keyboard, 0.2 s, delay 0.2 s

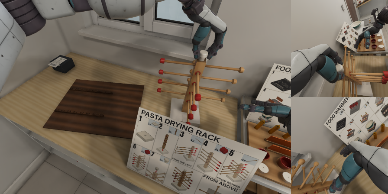R 425 449 359, -65 38 66, 75 46 48, 119, tips 22 -13 152, 30 130 154, 6 130 155. L 222 293 491, 1 100 0, -97 1 -22, 26, tips 22 -35 153, 34 -81 155, 9 -81 155. Base. Head 17 48. Camera 686, 0 74 67, 100 0 0

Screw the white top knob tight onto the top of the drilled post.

R> x1 L> r1 q2 z3
